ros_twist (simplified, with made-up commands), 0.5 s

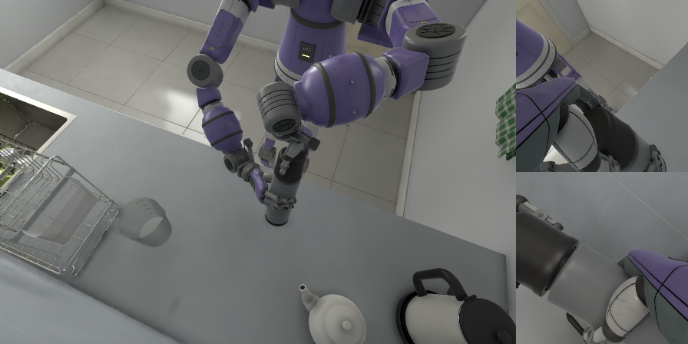R 491 120 166, -16 99 5, 95 14 29, 47, tips 15 12 125, 21 78 124, 5 70 125, -13 75 122. L 465 94 274, 28 2 -96, 93 -26 27, 65, tips 12 -7 124, 23 -86 125, 5 -88 125, -13 -82 121. Camera 814 129 835, -45 -16 -88, -38 92 2

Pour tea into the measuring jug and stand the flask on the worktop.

right_twist: {linear: {x: 0.010, y: 0.001, z: 0.003}, angular: {x: 0.13, y: 0.00, z: -0.40}}
right_gripper: {position: 0.032}
right_thumb: {thumb_x: 0.000, thumb_y: 0.000, thumb_z: 0.000}
right_index: {index_x: 0.000, index_y: 0.000, index_z: 0.000}
right_middle: {middle_x: 0.000, middle_y: 0.000, middle_z: 0.000}
right_ring: {ring_x: 0.000, ring_y: 0.000, ring_z: 0.000}
left_twist: {linear: {x: -0.006, y: 0.001, z: -0.001}, angular: {x: -0.55, y: -0.04, z: 1.84}}
left_gripper: {position: 0.049}
left_thumb: {thumb_x: -0.004, thumb_y: 0.003, thumb_z: 0.005}
left_index: {index_x: -0.001, index_y: 0.005, index_z: -0.001}
left_middle: {middle_x: 0.000, middle_y: -0.002, middle_z: 0.002}
left_ring: {ring_x: 0.000, ring_y: -0.016, ring_z: 0.003}
